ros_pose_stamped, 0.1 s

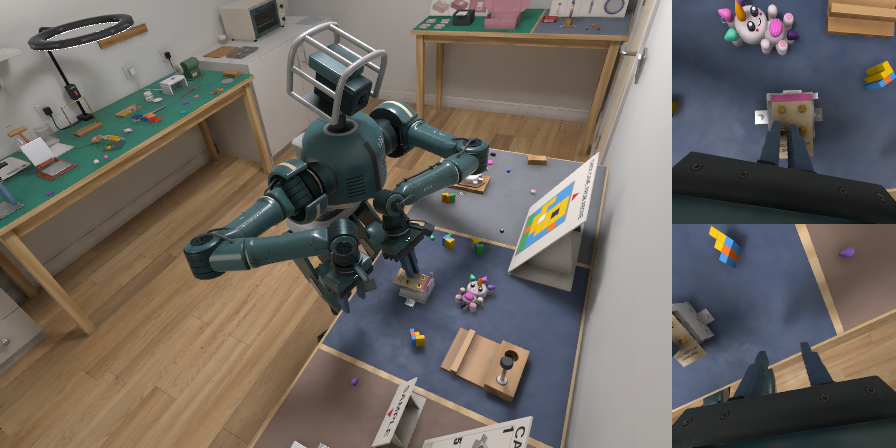R 344 -315 86, 1 0 -100, 0 -100 0, 45. L 378 -129 54, 33 0 -94, 0 -100 0, 11. Base. Camera 826 -714 859, -60 48 -64, 70 70 -13
right_pose: {position: {x: 0.3442, y: -0.3150, z: 0.0864}, orientation: {x: -1.000, y: -0.002, z: -0.003, w: 0.000}}
right_gripper: {position: 0.0453}
left_pose: {position: {x: 0.3782, y: -0.1285, z: 0.0541}, orientation: {x: 0.986, y: -0.001, z: 0.167, w: 0.000}}
left_gripper: {position: 0.0109}
base: {forward: 0.0000, left: 0.0000, turn_left: 0.000}

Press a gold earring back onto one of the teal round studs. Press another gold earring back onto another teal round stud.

right_pose: {position: {x: 0.3442, y: -0.3150, z: 0.0863}, orientation: {x: -1.000, y: -0.002, z: -0.003, w: 0.000}}
left_pose: {position: {x: 0.3793, y: -0.1250, z: 0.0716}, orientation: {x: 0.986, y: -0.001, z: 0.167, w: 0.001}}
left_gripper: {position: 0.0209}
base: {forward: 0.0001, left: -0.0002, turn_left: 0.000}
